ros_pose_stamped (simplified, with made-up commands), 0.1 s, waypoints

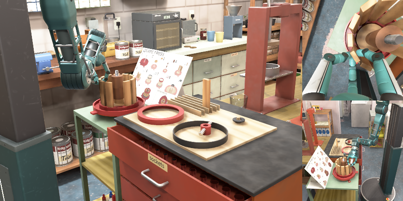R 450 269 87, 24 13 -96, -26 -95 -19, 8, tips 0 -9 149, 17 10 152, -7 4 150. Base. Camera -541 -871 481, 73 61 -32, 63 -77 -4
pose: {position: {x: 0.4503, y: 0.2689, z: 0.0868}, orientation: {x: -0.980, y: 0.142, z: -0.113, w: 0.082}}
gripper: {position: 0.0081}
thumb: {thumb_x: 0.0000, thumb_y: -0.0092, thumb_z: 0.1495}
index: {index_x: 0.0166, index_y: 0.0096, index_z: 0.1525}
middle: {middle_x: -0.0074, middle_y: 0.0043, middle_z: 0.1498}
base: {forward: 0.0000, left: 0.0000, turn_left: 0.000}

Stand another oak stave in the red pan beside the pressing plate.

pose: {position: {x: 0.4513, y: 0.2689, z: 0.0857}, orientation: {x: -0.980, y: 0.142, z: -0.113, w: 0.082}}
gripper: {position: 0.0065}
thumb: {thumb_x: 0.0000, thumb_y: -0.0162, thumb_z: 0.1505}
index: {index_x: 0.0122, index_y: 0.0071, index_z: 0.1495}
middle: {middle_x: -0.0119, middle_y: 0.0068, middle_z: 0.1498}
